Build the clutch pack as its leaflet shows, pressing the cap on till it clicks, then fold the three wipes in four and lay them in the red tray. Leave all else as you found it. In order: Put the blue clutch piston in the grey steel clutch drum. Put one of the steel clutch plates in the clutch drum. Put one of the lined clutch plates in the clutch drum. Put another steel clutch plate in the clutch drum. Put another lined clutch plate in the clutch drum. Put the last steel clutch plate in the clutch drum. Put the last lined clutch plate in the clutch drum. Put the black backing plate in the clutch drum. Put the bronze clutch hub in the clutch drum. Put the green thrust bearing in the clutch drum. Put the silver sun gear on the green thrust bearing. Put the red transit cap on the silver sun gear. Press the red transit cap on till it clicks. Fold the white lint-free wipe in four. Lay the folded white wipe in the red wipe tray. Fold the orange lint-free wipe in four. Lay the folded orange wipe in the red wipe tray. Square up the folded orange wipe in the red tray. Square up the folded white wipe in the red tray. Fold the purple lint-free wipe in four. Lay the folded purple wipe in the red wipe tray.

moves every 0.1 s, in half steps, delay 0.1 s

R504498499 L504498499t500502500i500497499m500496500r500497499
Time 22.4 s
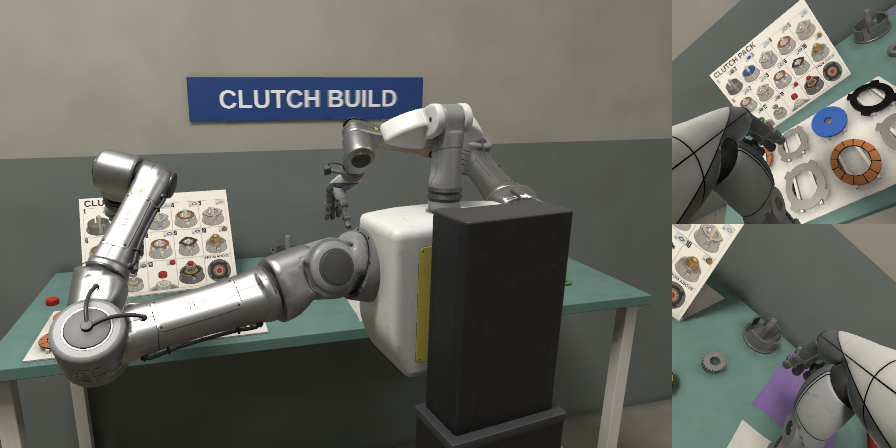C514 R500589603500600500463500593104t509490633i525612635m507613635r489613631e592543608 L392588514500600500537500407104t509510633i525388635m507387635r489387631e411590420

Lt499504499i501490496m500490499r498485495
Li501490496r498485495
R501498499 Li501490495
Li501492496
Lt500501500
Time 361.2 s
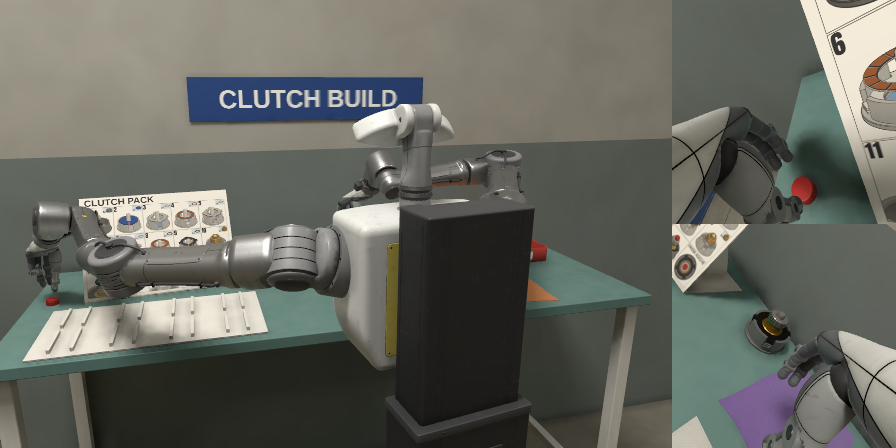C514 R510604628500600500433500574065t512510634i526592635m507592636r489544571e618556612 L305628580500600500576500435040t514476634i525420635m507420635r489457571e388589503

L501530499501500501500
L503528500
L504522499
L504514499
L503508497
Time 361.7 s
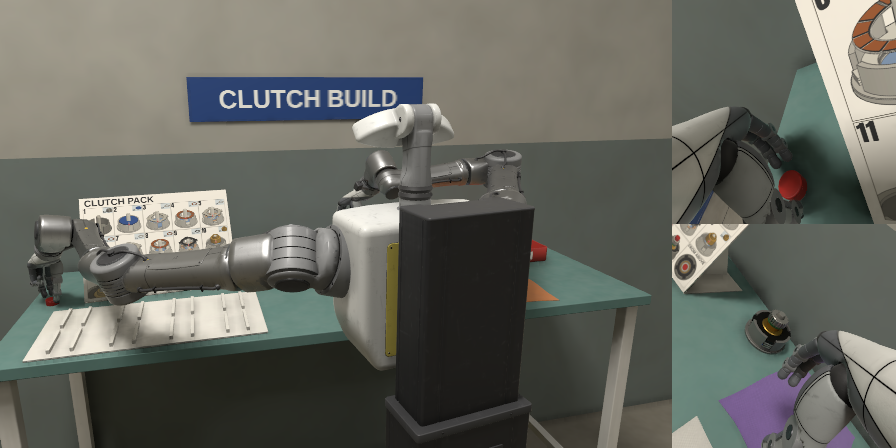C514 R510604628500600500433500574065t512510634i526592635m507592636r489544571e618555612 L304636580499600501576501435046t514480634i525418635m507418635r489457571e389593503

hold
L504500499
L504498499
hold
hold
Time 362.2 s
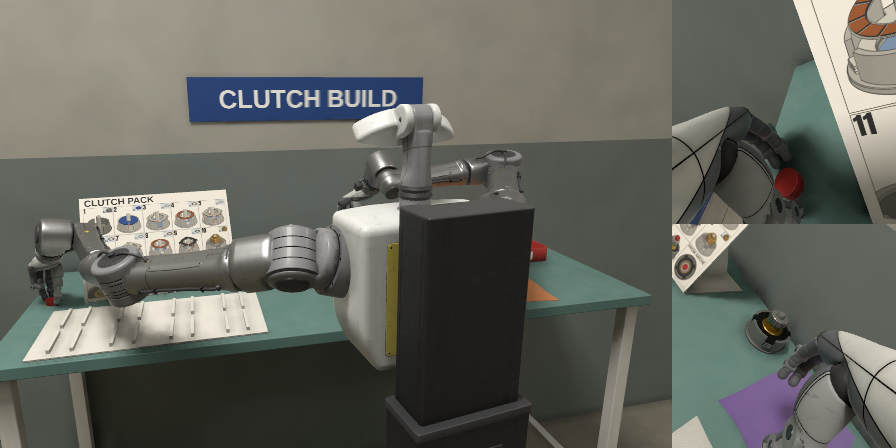C514 R510604628500600500433500574065t512510634i526592635m507592636r489544571e618555612 L304638580499600501576501435046t514480634i525418635m507418635r489457571e389594503

hold
L506498497t500498500i500502500m500501500
L504500499t501495500i500505500m500505500
hold
Lt501496500i500505500m500505500
Lt500497500i500505500m500505500
Lt500497500i500505500m500505500
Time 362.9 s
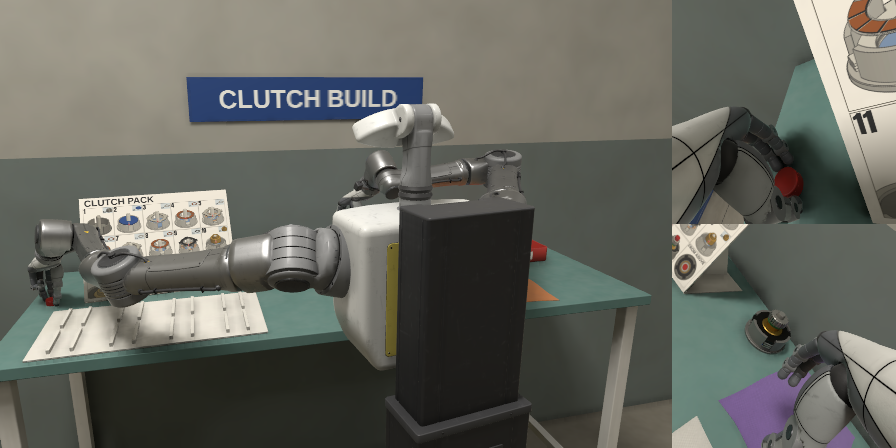C514 R510604628500600500433500574065t512510634i526592635m507592636r489544571e618555612 L304638580499600501576501435035t514475634i525424635m507424635r489457571e389594503

Lt500497500i500505500m500505500
Lt500497500i500505500m500505500
Lt500501500i500505500m500499500
Li500505500m500499500
Lt500494499i500502499m500503499
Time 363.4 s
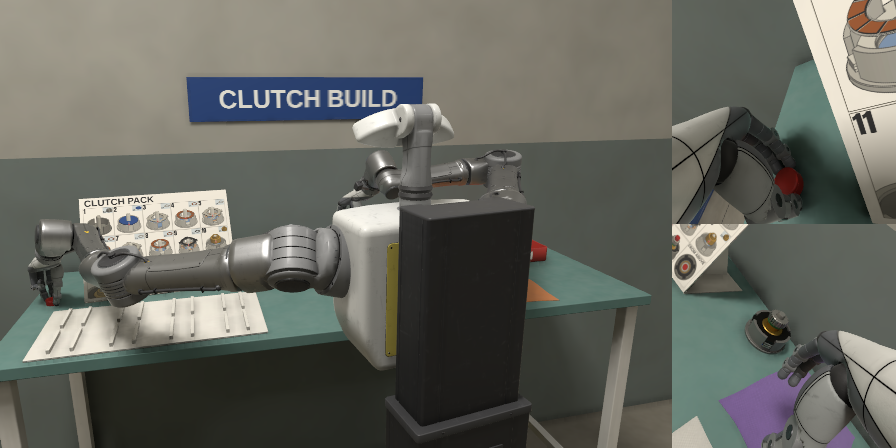C514 R510604628500600500433500574065t512510634i526592635m507592636r489544571e618555612 L304638580499600501576501435029t514474634i526431636m507428636r489457571e389594503

Lt501484497i499504498m500508498r500500497
Lt501486497m500507498
Lt501488498r500500497
L504494496t501487497i499506498m499507497r500500497
L504490496t501485496i499508498m499508497r500500497
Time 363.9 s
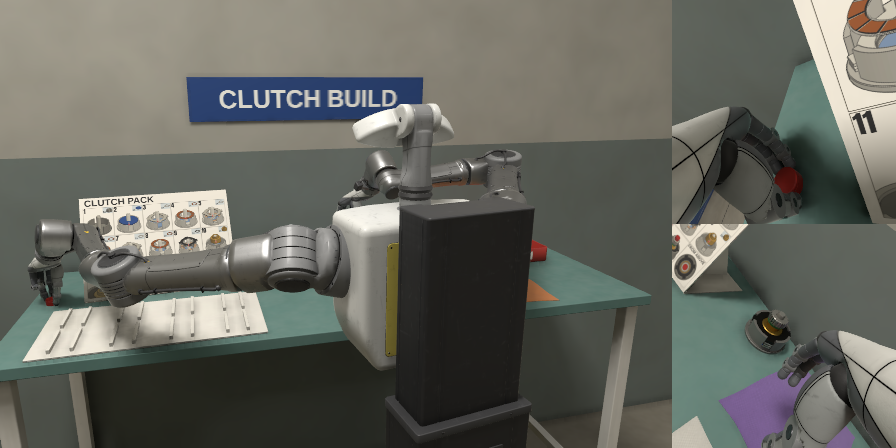C514 R510604628500600500433500574065t512510634i526592635m507592636r489544571e618555612 L304638580499600501576501435026t515472634i525431635m507429635r489457568e389594503

L503488497t501484496r500500497
L504486499t501484496m500508497r500499497
L504486499t501484496r500499497
L504486499t501483496m500509497r500499497
L504486499t501483496r500499497
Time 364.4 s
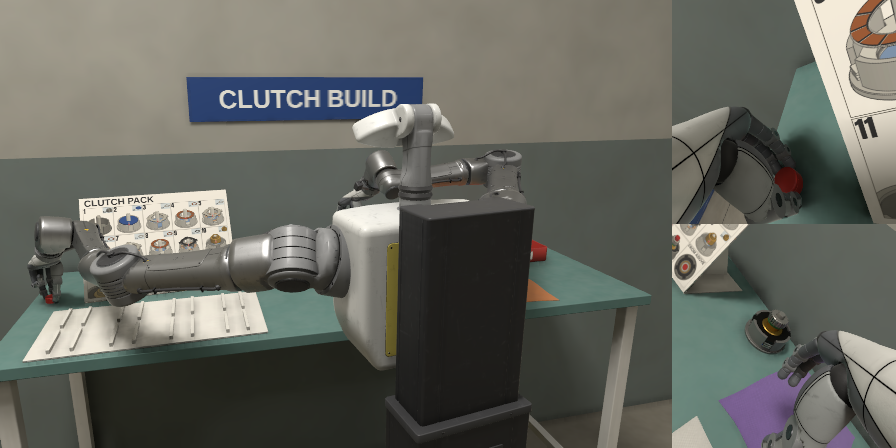C514 R510604628500600500433500574065t512510634i526592635m507592636r489544571e618555612 L304636580499600501576501435025t515472634i526432635m506429635r489456564e388593503

L503488497t501482495i499508497
L503490497t501482495i499509497r500499499
Lt501481495m500510496r500499499
Lt501481495
Lt501481495
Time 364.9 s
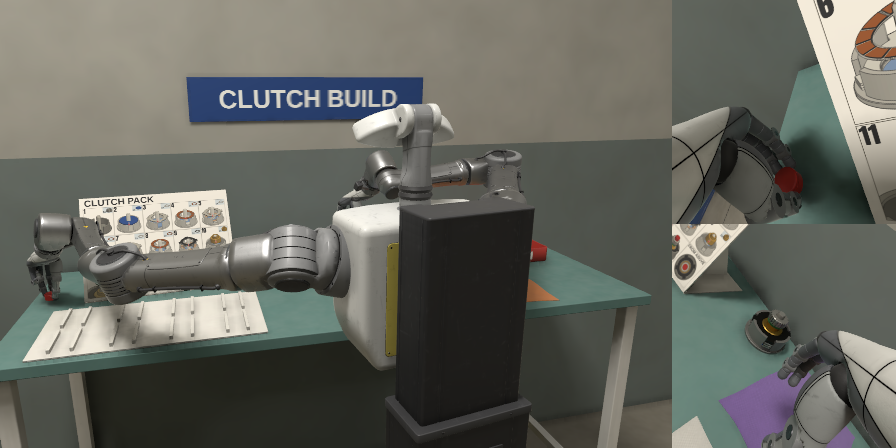C514 R510604628500600500433500574065t512510634i526592635m507592636r489544571e618555612 L304634580499600501576501435025t515472634i526432635m507429635r489454560e388592503

Lt501481495
Lt501481495
L507492496t501481495
L512486492t501481495
L517478486500502500500t501481495
L524470482500504500500t501481495
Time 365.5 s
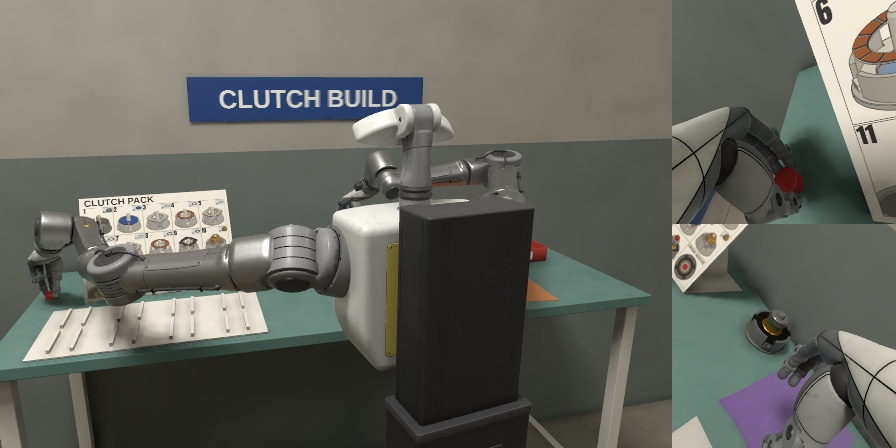C514 R510604628500600500433500574065t512510634i526592635m507592636r489544571e618555612 L306632579499600501576501435025t515472634i526432635m507429635r489454560e387592499

L533460477499506499500t501480494
L542452474500508497500t501478494i498510497m500511496
L559450474500512497500t501478494
L575454478500516497500t501478494e492480433
L591464488500520497500t501478494e494480439
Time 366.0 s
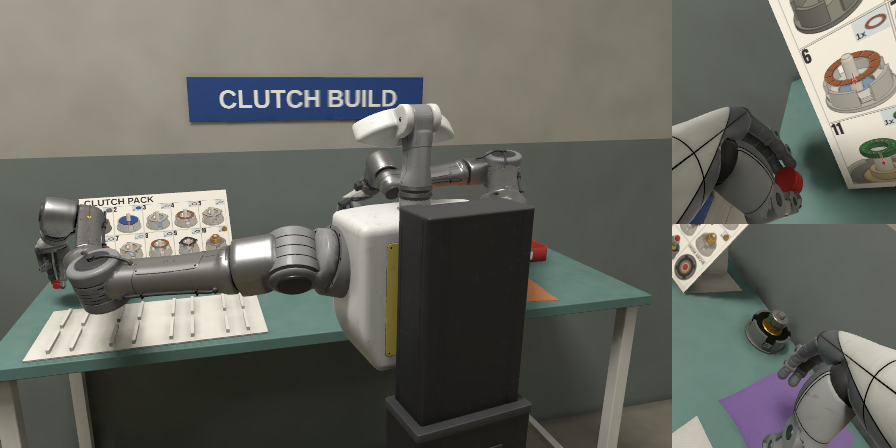C514 R510604628500600500433500574065t512510634i526592635m507592636r489544571e618556612 L316622574499600500571501429025t515472634i526432635m507429635r489454560e385590486

L596476497500522497500t501478494
L598484504499522499500t501478493
L598486504499522499500t501478493
L598486504500522497500t501479493
L599486502499522496500t501479494
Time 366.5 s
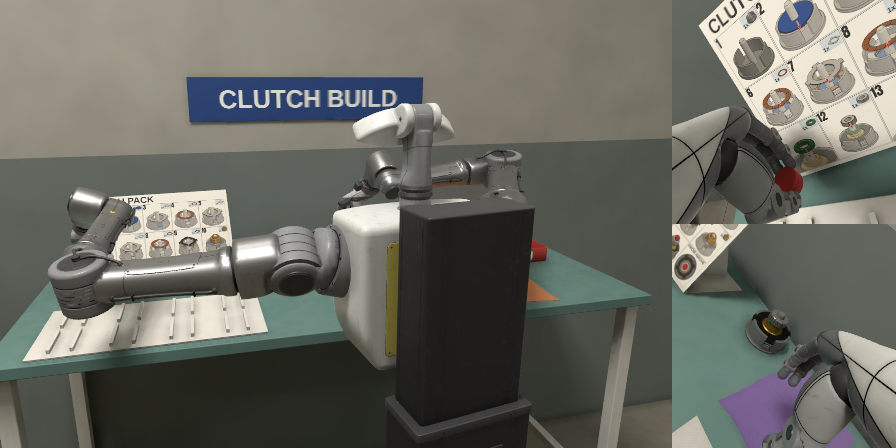C514 R510604628500600500433500574065t512510634i526592635m507592636r489544571e617555612 L344617574498600500554501416025t515471634i526432635m507429635r489454560e384585469

L599486505500522497500t501479494
L597486506500522497500t501479494
L597486509500522497500t502479494
L599486511500524497500t502479494
L599486516500524497500t502479494
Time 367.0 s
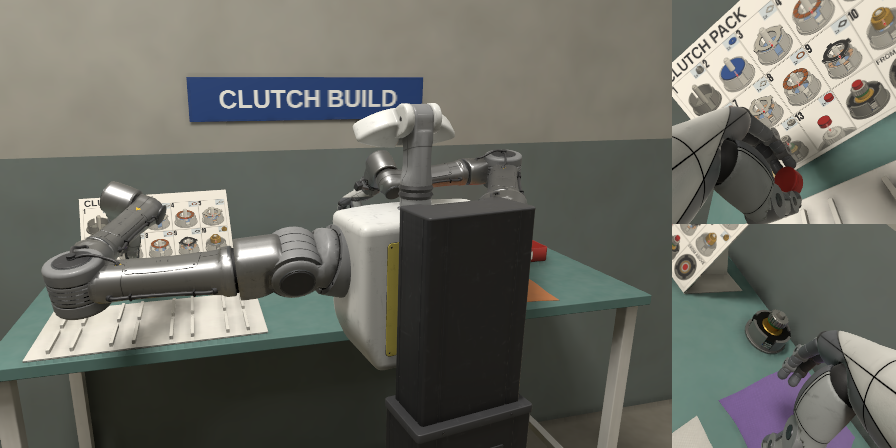C514 R510604628500600500433500574065t512510634i526592635m507592636r489544571e617555612 L369614576499600500536501407025t515472634i526432635m507429635r489454560e385584465

L596488522499524499500t502479494
L596490528499524499500t502479494
L594490529500524497500t502479494m499512495
L593488533501524499500t502479494
L591490537501524499500t502479494
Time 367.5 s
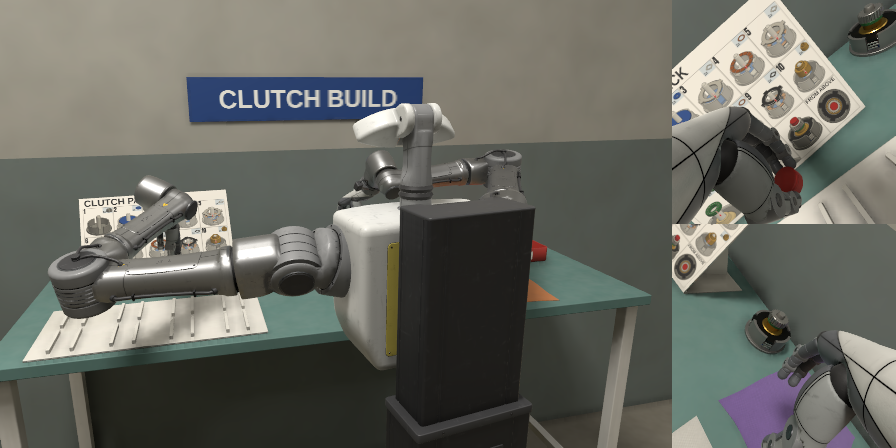C514 R510604628500600500433500574065t512510634i526592635m507592636r489544571e617555612 L394611583499600500515500401025t515472634i526432635m507429635r489454560e384587474

L588492543501522499500t502479494
L585492546499522499500t502479494
L584492550499524499500t502479494
L582492551501524499500t502479494
L582492551501522499500t502479494
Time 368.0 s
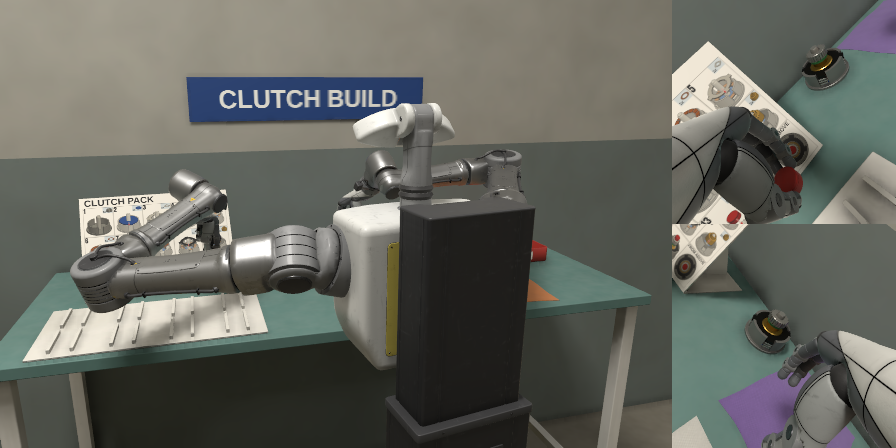C514 R510604628500600500433500574065t512510634i526592635m507592636r489544571e617555612 L416610596500600500494500400025t515472634i526432635m507429635r489454560e386592493

L581494553501522499500t502479494
L579494554501522499500t502479494
L578494556501522501500t502479494
L572494561501520501500t502479494
L568496568501518499500t502479493
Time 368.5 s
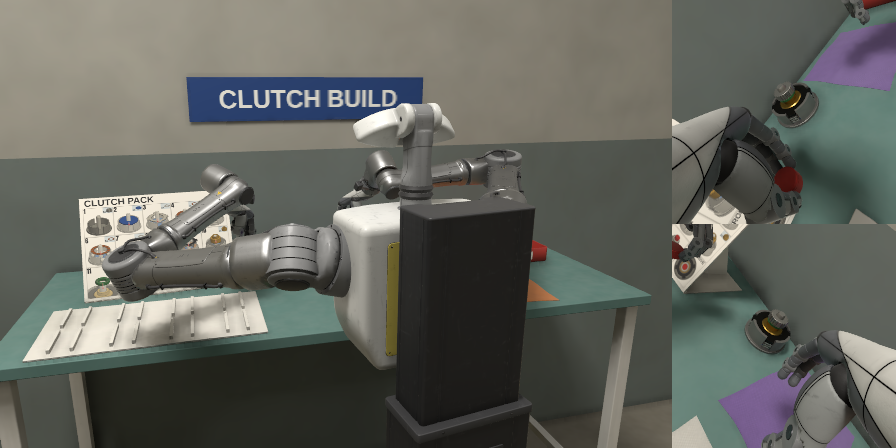C514 R510604628500600500433500574065t512510634i526592635m507592636r489544571e617555612 L436609611499600500474499403025t515472634i526432635m507429635r489454560e393594515

L561496572501516499500t502479493
L553498576503514500500t502479494
L546498580503512500500t502479494
L539500584503510500500t502479494
L533500587503508500500t502479494
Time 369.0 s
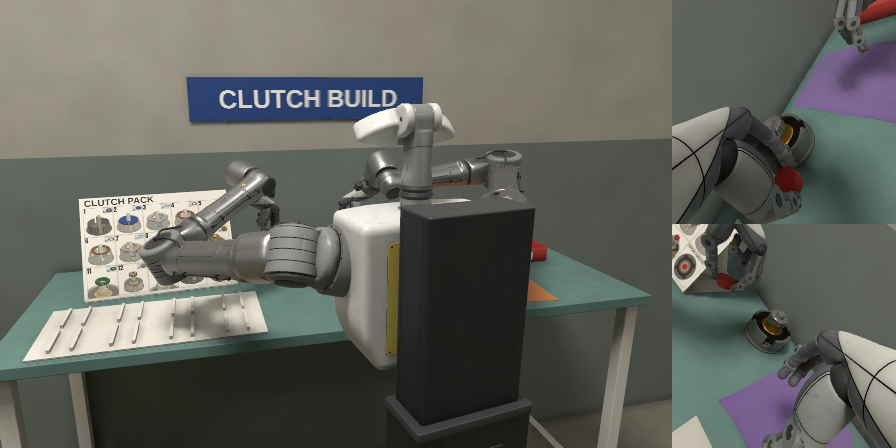C514 R510604628500600500433500575065t512510634i526592635m507592636r489544571e617555612 L450609633500600499462499408025t515472634i526432635m507429635r489454560e405593537

L528500590504506502500t502479494
L525500590506504500500t502479494
L523502588506504500500t502479494
L521500580t502479494
L517500567504502502500t502479494
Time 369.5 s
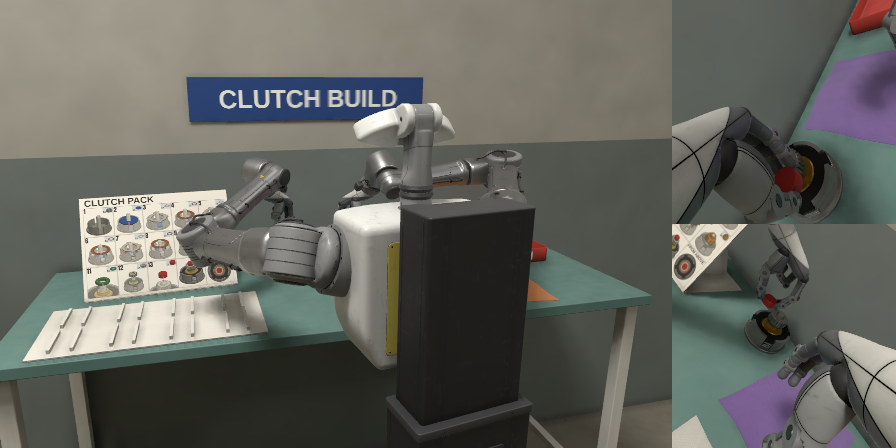C514 R510604628500600500433500575065t512510634i526592635m507592636r489544571e617555612 L457610656500600501457501410025t515472634i526432635m507429635r489454560e422588554

L512504550503502500500t502479494
L506508536503502500500t502479494
L501510518t502479494
L498510504t502479494
L497506497t502479494
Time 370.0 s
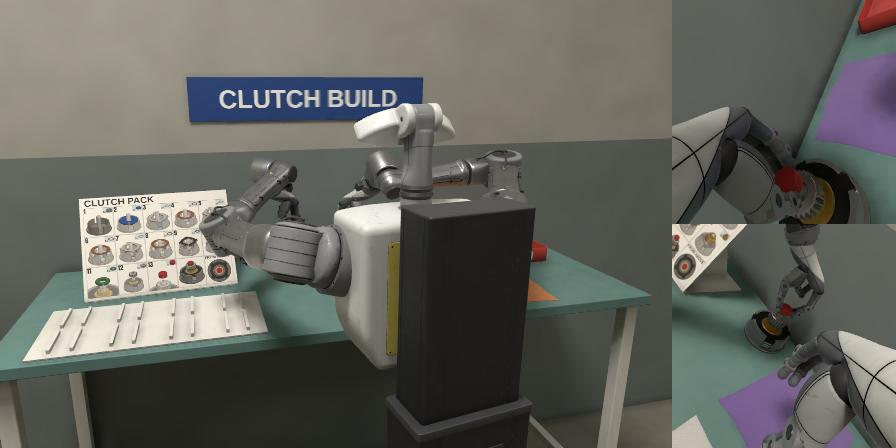C514 R510604628500600500433500574065t512510634i526592635m507592636r489544571e617555612 L460612665500600501456501410025t515472634i526432635m507429635r489454560e430586560

Lt502479494
Lt502479494
Lt502479494
Lt502479494
Lt502479494
L499498496t502479494
L496498496t502479494
L496498496t502479494
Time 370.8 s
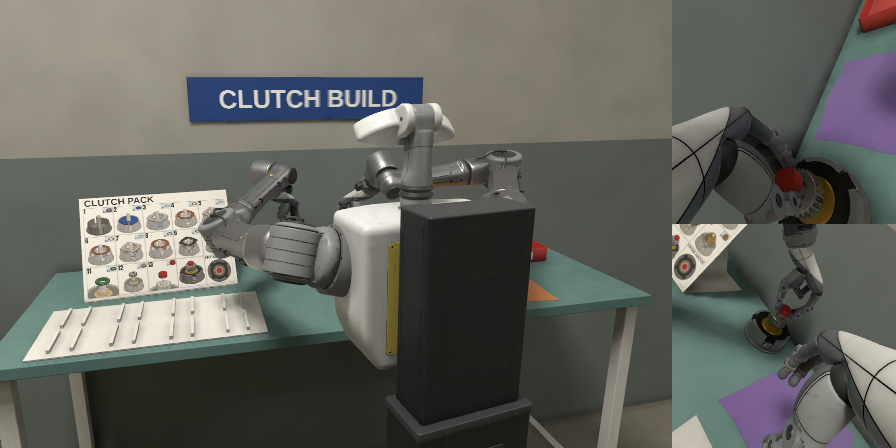C514 R510604628500600500433500574065t512510634i526592635m507592636r489544571e618555612 L459612665499600502456502410025t515472634i526432635m507429635r489454560e429586560

Lt502479494
Lt502479494
Lt502479494
Lt502479494
L499500496500500497500t502479494
L499500496499500496500t502479494
L499500496499500496500t502479494
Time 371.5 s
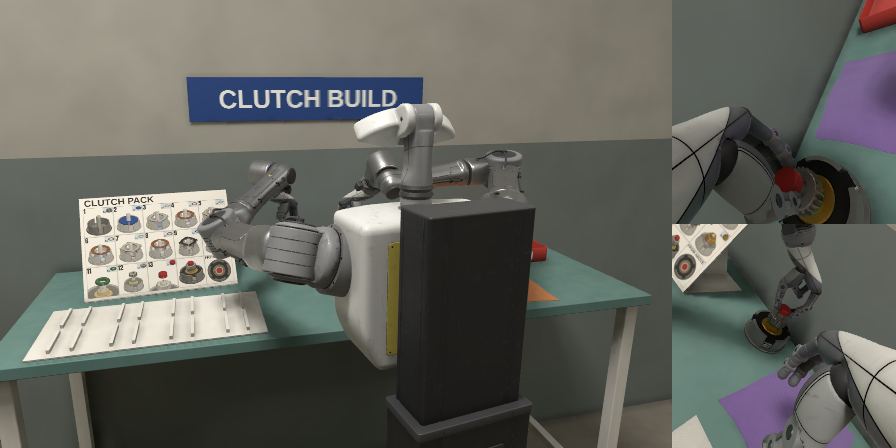C514 R510604628500600500433500574065t512510634i526592635m507592636r489544571e617555612 L459613665501600501456502410025t515472634i526432635m507429635r489454560e429587559

L502500496t502479494
L500502497t502479494
L500504497t502479494
L500504497t502479494
L500504497t502479494
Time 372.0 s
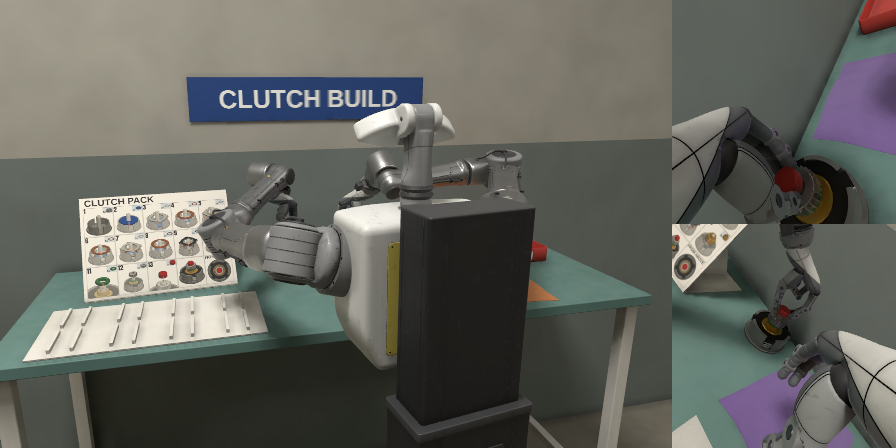C514 R510604628500600500433500574065t512510634i526592635m507592636r489544571e617555612 L459614665502600501456502410025t515472634i526432635m507429635r489454560e429587559

L500504497t502479494
L500504497t502479494
L500504497t502479494
L499504496t502479494
L500502494t502479494
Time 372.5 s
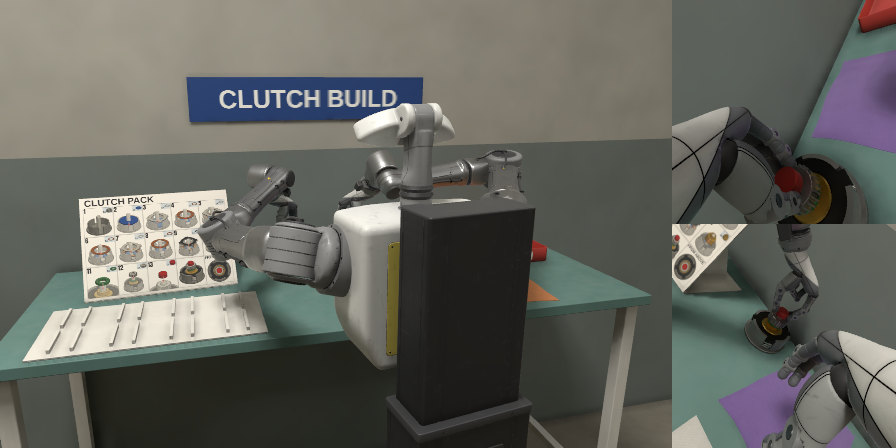C514 R510604628500600500433500574065t512510634i526592635m507592636r489544571e617555612 L459615665502600501456502410025t515472634i526432635m507429635r489454560e429588559

L500502497t502479494
L500502497t502479494
Lt502479494
Lt502479494
Lt502479494
Lt502479494
Lt502479494
Lt501485496i498507498m500508497
Lt500496499i499502499m500503499
L500498497t500501500i500499500m500499500
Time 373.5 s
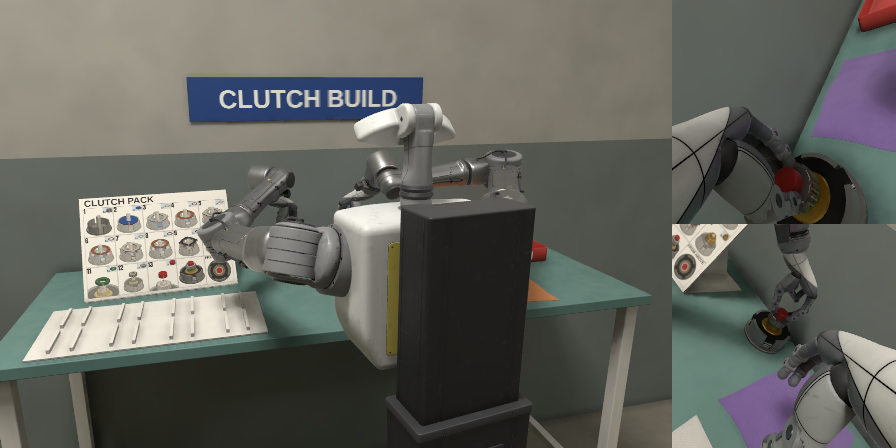C514 R510604628500600500433500574065t512510634i526592635m507592636r489544571e617555612 L459616665502600501456502410026t515472634i526432635m507429635r489454560e429589559

hold
Li500499500m500499500
Lt500501500i500499500m500499500
Lt500503500i500497500m500497500
Lt499507500i500491500m500492500r500501504
Lt499505500m500493500r500501506
Lt500502500m500496500r500501507
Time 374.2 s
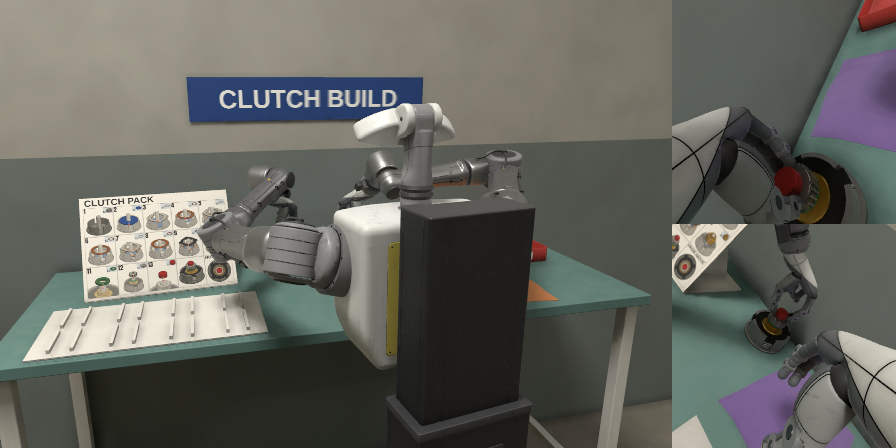C514 R510604628500600500433500574065t512510634i526592635m507592636r489544571e617555612 L459616665502600501456502410035t514477634i526427635m507424635r489454561e429589559

Lr500501506
L500492497r500501505
L500486497
L500480497r500501502
L499478496
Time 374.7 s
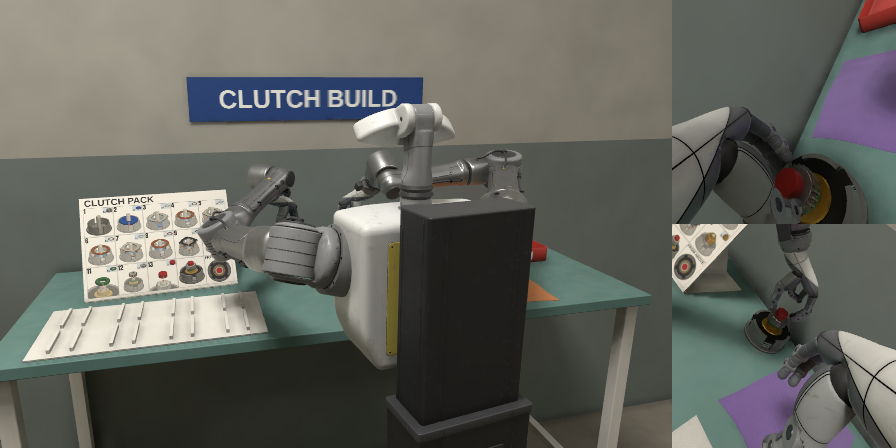C514 R510604628500600500433500574065t512510634i526592635m507592636r489544571e617555612 L459614665502600501456502410042t514479634i526421635m507420635r489456570e429588559

L496478496500500503500
L494480497
hold
L500494497
hold
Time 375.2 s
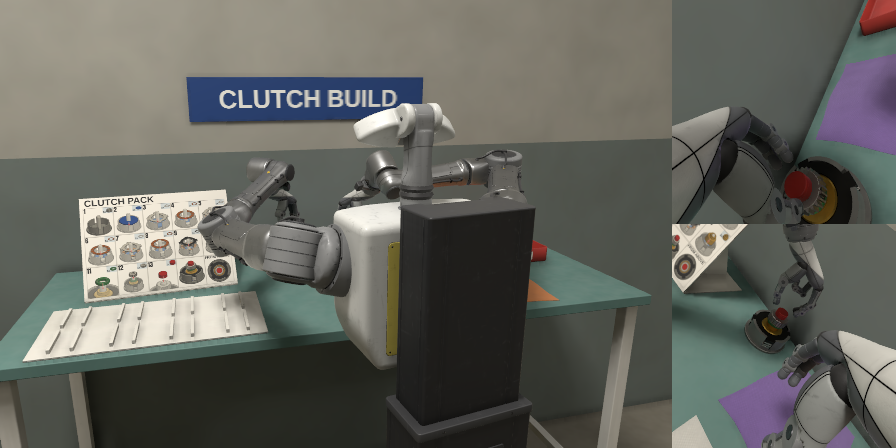C514 R510604628500600500433500574065t512510634i526592635m507592636r489544571e617555612 L458610665501600501456501410042t514479634i526421635m507420635r489457571e429585560

hold
Lt500499500i500501500m500502500
Lt501496500i500504500m500505500
hold
Li500504500m500505500
Lt500497500i500504500m500505500
Li500504500m500505500
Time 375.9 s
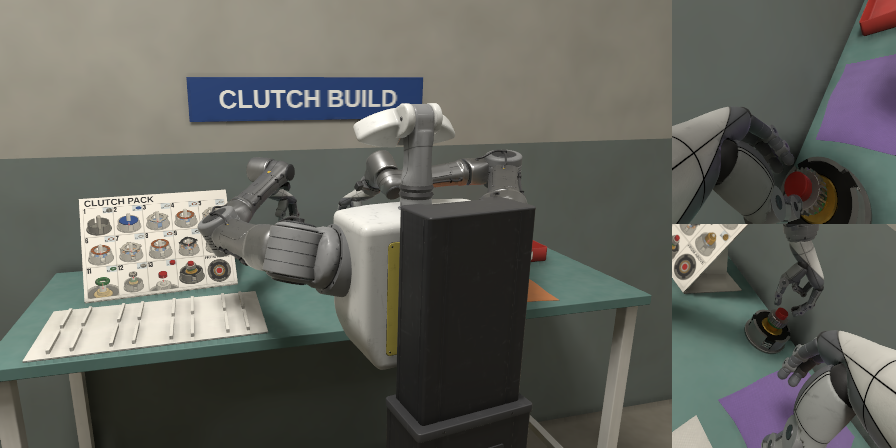C514 R510604628500600500433500574065t512510634i526592635m507592636r489544571e617555612 L458610665501600501456501410032t514475634i526426635m507427635r489457571e429585560

Lt500497500i500504500m500505500
Lt500497500i500504500m500505500
Lt500497500i500504500m500505500
Lt500497500i500504500m500505500
Lt500497500i500504500m500505500
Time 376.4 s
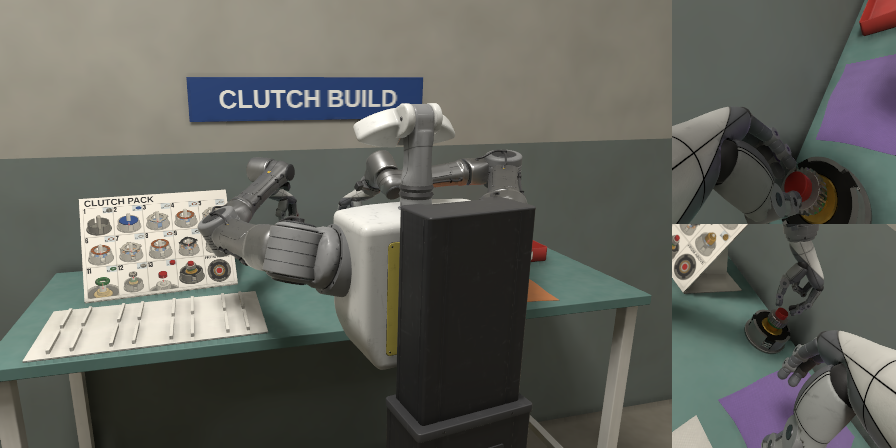C514 R510604628500600500433500574065t512510634i526592635m507592636r489544571e617555612 L458610665501600501456501410021t515471634i526432635m507435635r489457571e429585560

Lt501497500i500504500m500505500
Lt501496500i500504500m500505500
Li500504500m500505500
Lt501497500i500505500m500505500
Lt501497501i500505500m500504500
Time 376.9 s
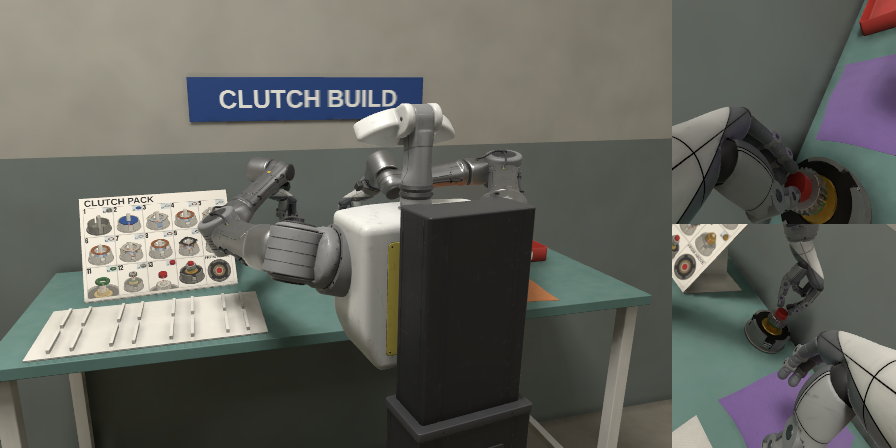C514 R510604628500600500433500574065t512510634i526592635m507592636r489544571e617555612 L458610665501600501456501410010t516466634i526438635m507442635r489457571e429585560

Lt501497501i500505500
Lt501496500i500505500
Lt501494500
Lt501494500
Lt501495500
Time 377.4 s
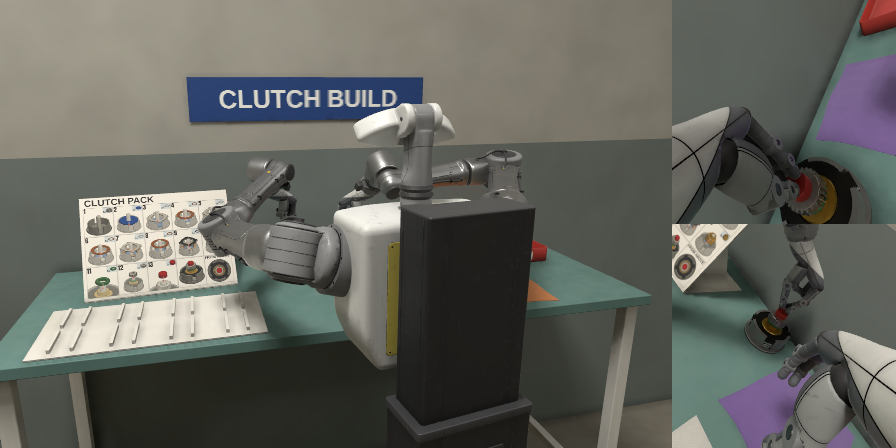C514 R510604628500600500433500574065t512510634i526592635m507592636r489544571e617555612 L458610665501600501456501410000t517460634i526445635m507445635r489457571e429585560

Lt501495500
Lt501494498i499503499m499503499
Lt502480492i497510496m499510495r500499497
Lt504469485i495515493m498515491r500500497
Lt503476489i496512495m499511494r500500497
Lt503486494i498508497m499505497r500500497
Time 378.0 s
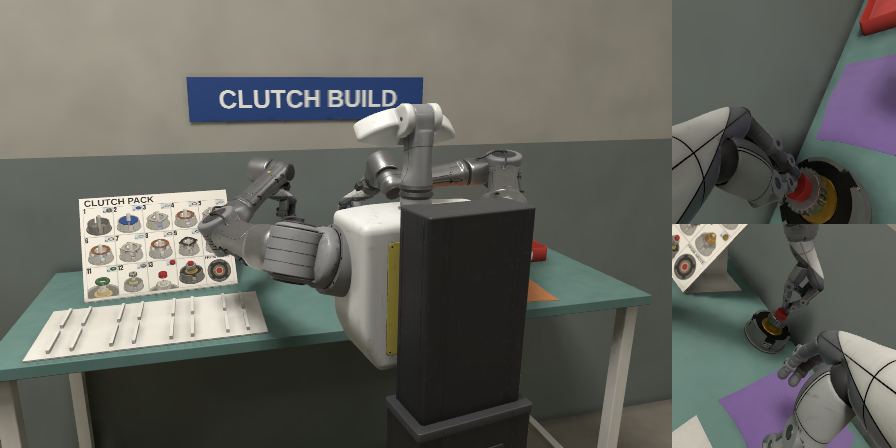C514 R510604628500600500433500574065t512510634i526592635m507592636r489544571e617555612 L458610665501600501456501410000t518453633i524445636m507449634r489456569e429585560

Lt501496498i501504498m499499500r500500497
Lt500502499i500501499m498497501r500500497
Lt500501499r500499497
L500500497r500499498
L499502499t500499500r500499500
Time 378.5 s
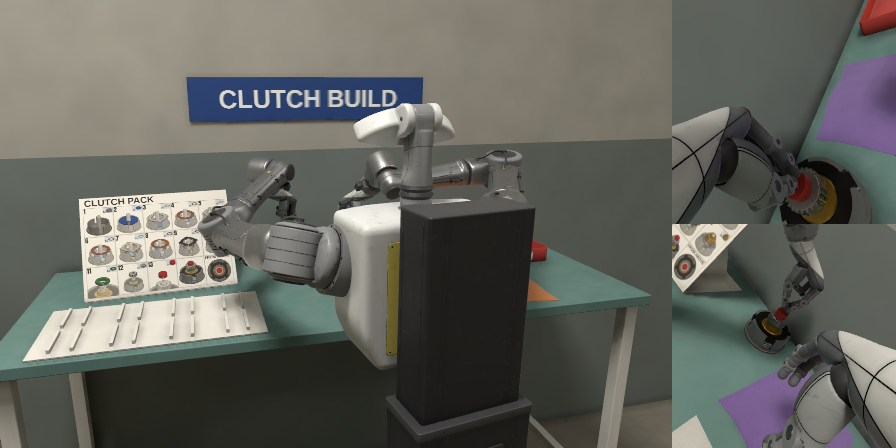C514 R510604628500600500433500574065t512510634i526592635m507592636r489544571e617555612 L458610665501600501456501410000t518455633i526445635m506447634r489456564e429585560

L499504499
L500504497r500500501
Lr500500501
L500502497i500502500m500501500
L500502497t500498500
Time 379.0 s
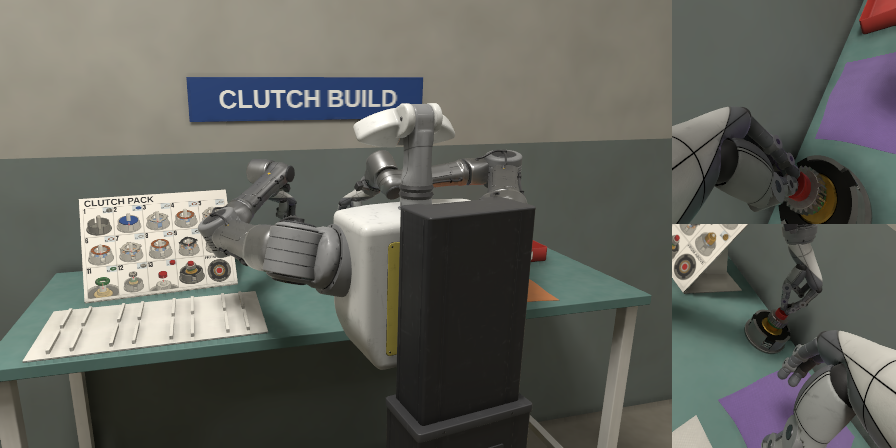C514 R510604628500600500433500574065t512510634i526592635m507592636r489544571e617555612 L458612665501600501456501410000t518455633i526444635m506446635r489455565e429586560

L500502497
L500504494
L500506494
L500508497t501493497i499504498m500503498r500500501
L500510497t505477490i496512495m499510494
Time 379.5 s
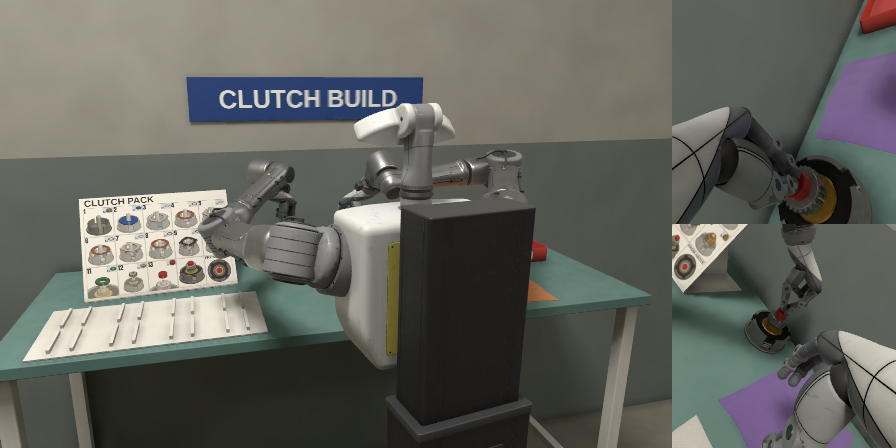C514 R510604628500600500433500574065t512510634i526592635m507592636r489544571e617555612 L458612665501600502456502410000t518455634i526445636m506447635r489455565e429586560

Lt505462479i494520490m499517489r500500499
L499512496t505461477i494521489m500516489r500499497
Lt505464478m500509493
Lt504466479m499503498r500499497
Lt504467479r500499497
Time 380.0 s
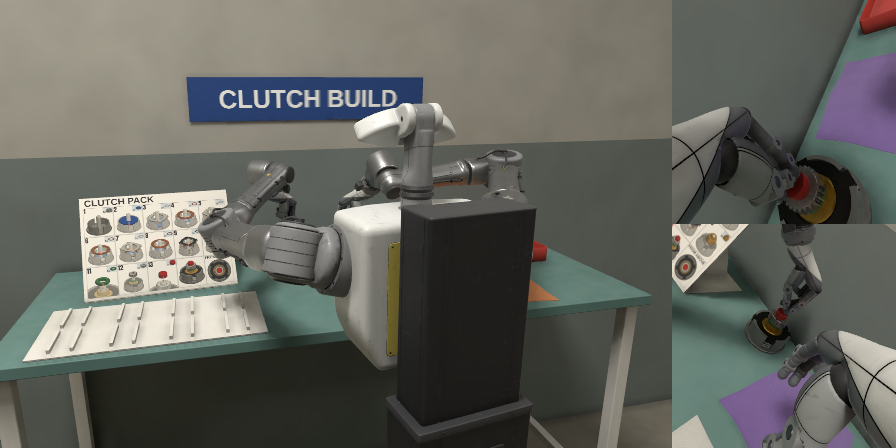C514 R510604627500600500433500574065t512510634i526592635m507592636r489544571e617555612 L458612665501600502456502410000t519449632i526444636m505462625r489454563e429587560

Lt504469481i494522489m500500501
Lt506474484i495519491m500499501r500500499
Lt504480488i496515493m501496502r500499498
Lt503486492i497512495m501494504r500499498
Lt502491495i498509497m501493505r500499498
